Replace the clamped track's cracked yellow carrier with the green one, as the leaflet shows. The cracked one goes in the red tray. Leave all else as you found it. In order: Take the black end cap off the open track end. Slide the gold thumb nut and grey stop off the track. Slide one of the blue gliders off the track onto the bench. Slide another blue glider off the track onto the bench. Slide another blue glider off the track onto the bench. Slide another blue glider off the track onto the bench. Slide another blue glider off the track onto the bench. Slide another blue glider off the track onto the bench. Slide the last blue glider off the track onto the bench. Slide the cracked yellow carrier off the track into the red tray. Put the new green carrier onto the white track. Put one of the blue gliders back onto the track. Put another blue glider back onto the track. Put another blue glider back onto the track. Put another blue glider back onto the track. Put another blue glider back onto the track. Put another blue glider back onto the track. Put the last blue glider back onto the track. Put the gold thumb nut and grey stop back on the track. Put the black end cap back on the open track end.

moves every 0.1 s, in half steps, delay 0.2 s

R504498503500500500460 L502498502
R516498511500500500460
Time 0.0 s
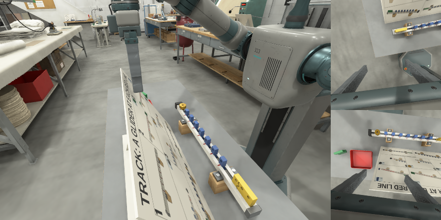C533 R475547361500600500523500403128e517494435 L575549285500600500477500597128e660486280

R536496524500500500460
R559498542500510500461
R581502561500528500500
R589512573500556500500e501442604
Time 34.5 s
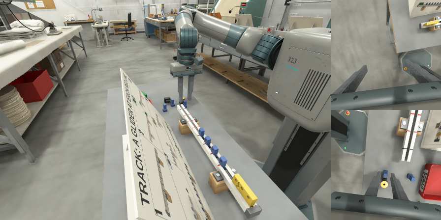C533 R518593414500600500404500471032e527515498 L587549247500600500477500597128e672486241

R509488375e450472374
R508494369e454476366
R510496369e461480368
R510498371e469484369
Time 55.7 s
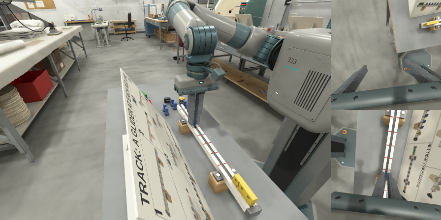C533 R519588369500600499404500472011e514505456 L587549246500600500477500597128e672486241

R463498631
R468498616
R474504597
R482524570e516524560
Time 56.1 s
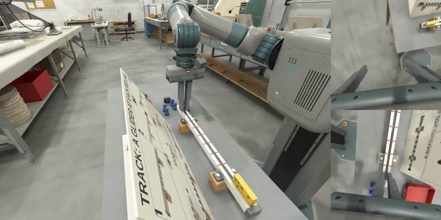C533 R513588388500600499404500471011e517507473 L587549246500600500477500597128e672486241

R488548549e507530538
R492562531e498532520
R497558516
R498540508
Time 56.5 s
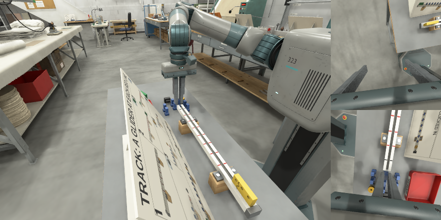C533 R509591402500600500404500472011e521511486 L587549247500600500477500597128e672486241

R501526504
R502514502
hold
hold
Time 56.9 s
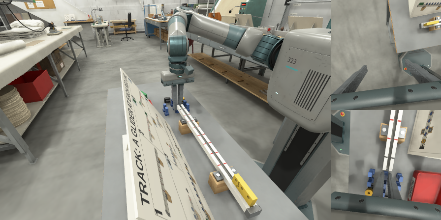C533 R508600404500600500404500472011e520516487 L587549246500600500477500597128e672486241

hold
R502500500500500500521
hold
hold
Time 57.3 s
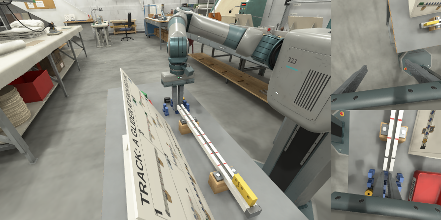C533 R508600404500600500404500472012e520516487 L587549246500600500477500597128e672486241

R502498502
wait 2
R500474502
R503448496
R510428471
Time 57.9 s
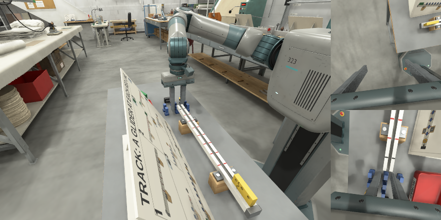C533 R508601404500600500404500472032e520516487 L587549246500600500477500597128e672486241

R521430439e491452443
R529450406e478454408
R536474383e470462384
R540490371e469472371
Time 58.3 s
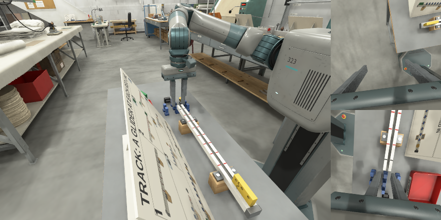C533 R509591400500600500404500472032e520511484 L587549247500600500477500597128e672486241

R543496370
R541498369
R541498369
R541498369e492492366
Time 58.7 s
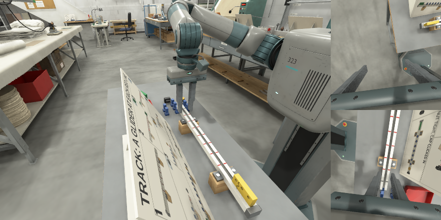C533 R515588380500600501404500472032e515505463 L587549246500600500477500597128e672486241

R543498370e501492365
R543496370e507494365
R543496370498500502500e513500366
R541496369e519504367
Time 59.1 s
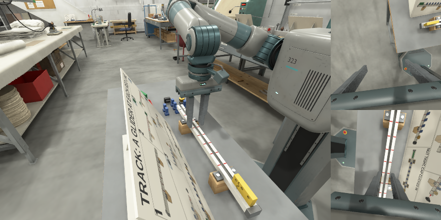C533 R522588357500600501404501472032e513503440 L587549246500600500477500597128e672486241

R541498369e525508368
R541496369e532508370
R541498369
R541500369
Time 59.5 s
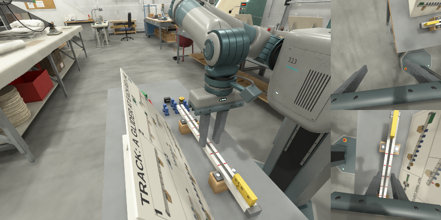C533 R529588335500600501404500472032e516503417 L587549246500600500477500597128e672486241

R539502375
R534504393
R527504418
R516502452
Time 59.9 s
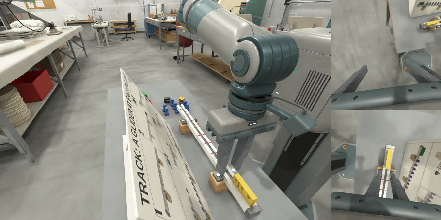C533 R535588312500600501404500472032e523506395 L587549246500600500477500597128e672486241

R506498479
hold
hold
hold
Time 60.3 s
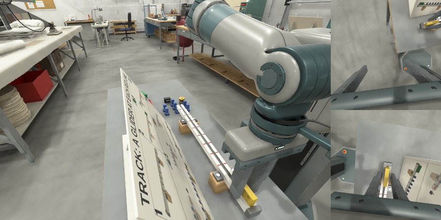C533 R539588301500600501404500472032e528508385 L587549246500600500477500597128e672486241

hold
R502498502500500500468
hold
hold
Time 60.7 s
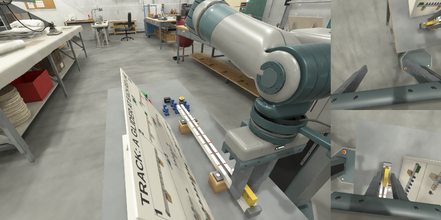C533 R539588301500600500404500472032e528508385 L587549246500600500477500597128e672486241

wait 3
R494498527
R485498554
R473498593
R466498620
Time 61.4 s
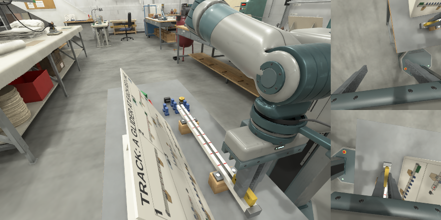C533 R539588302500600500404500472011e527508386 L587549246500600500477500597128e672486241

R463498633e453480621
R462498639
R462498639
R462498639
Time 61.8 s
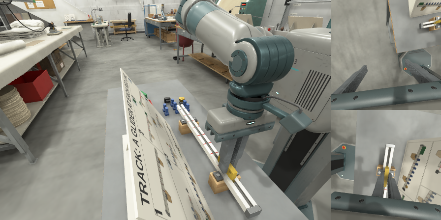C533 R533588319500600499404499472011e520505402 L587549247500600500477500597128e672486241

R462498639
R462498639e483498635
R462498639e491498635
R462498639
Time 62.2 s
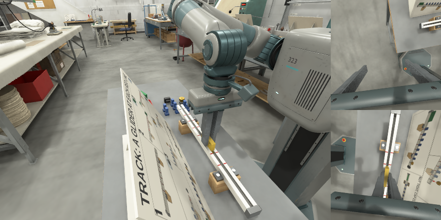C533 R527588342500600499404499472011e514503425 L587549246500600500477500597128e672486241

R462498639
R462498639
R462500639e515516638
R462500639e524516635
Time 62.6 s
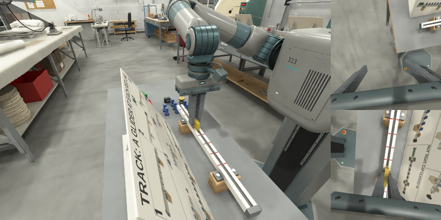C533 R520588365500600499404499472011e513504449 L587549246500600500477500597128e672486241

R463498635e531518631
R463498631e534524623
R466498616e534526607
R468498596e531520588
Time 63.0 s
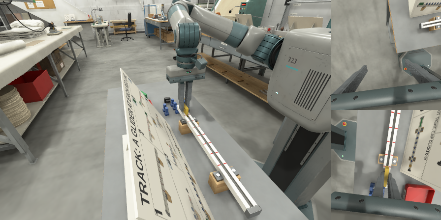C533 R512588391500600499404500472011e518508478 L587549246500600500477500597128e672486241

R451498560e515518546
R427500530e500514510
R403500507e487514485
R390502500e481512472
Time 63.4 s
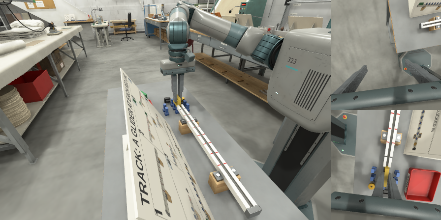C533 R505588405500600499404500472011e522511488 L587549247500600500477500597128e672486241

R386500499e478514467
R386500499e477514463
R386500497e474518456
R390500498e475516452
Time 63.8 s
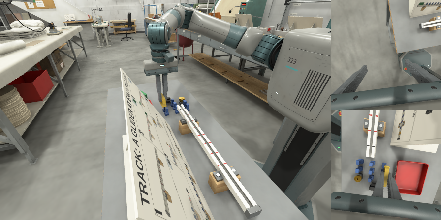C533 R489589406501600500404501472011e520513485 L587549246500600500477500597128e672486241

R409500498e478516457
R431498500e484510466
R459498500e490506478
Re496502489
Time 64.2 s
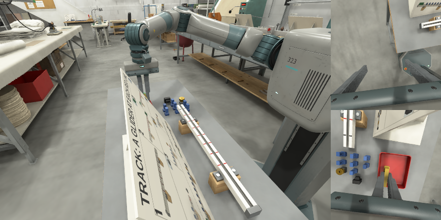C533 R471589405501600500404501472011e516515478 L587549246500600500477500597128e672486241

hold
hold
hold
R502516500
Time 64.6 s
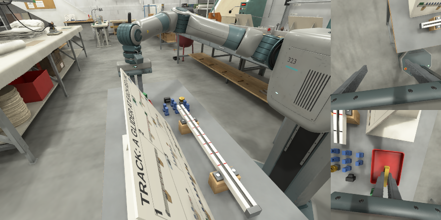C533 R466589405500600500404500472011e515516475 L587549246500600500477500597128e672486241

R502536500
R502550502
R502552502
R502540502
